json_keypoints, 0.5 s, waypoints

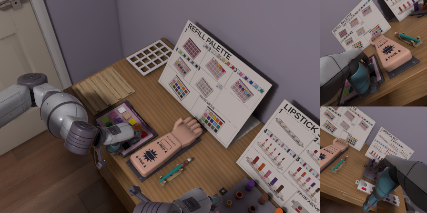R 626 -299 181, 0 0 -100, 100 0 0, 119, tips 21 -14 152, 30 130 154, 6 130 155. L 627 77 17, 12 9 -99, -99 -8 -13, 11, tips 24 -36 133, 26 -80 136, 9 -55 81. Camera 402 -493 1083, 33 49 -81, 83 -55 0
{"right": {"points": [625.9, -298.5, 301.4, 556.5, -298.5, 181.4, 695.5, -298.5, 181.4], "thumb": [21.3, -13.5, 151.9], "index": [30.0, 129.6, 153.6], "middle": [5.7, 130.2, 154.5]}, "left": {"points": [612.5, 66.4, 135.5, 612.1, 75.6, 14.8, 642.6, 78.0, 18.9], "thumb": [24.4, -35.9, 132.7], "index": [26.2, -79.6, 136.0], "middle": [8.9, -54.6, 81.5]}}

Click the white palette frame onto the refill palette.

{"left": {"points": [618.4, 76.6, 156.4, 613.1, 84.7, 35.4, 649.7, 87.6, 39.6], "thumb": [24.3, -32.6, 132.7], "index": [25.2, -84.8, 135.0], "middle": [8.9, -54.4, 91.7]}}
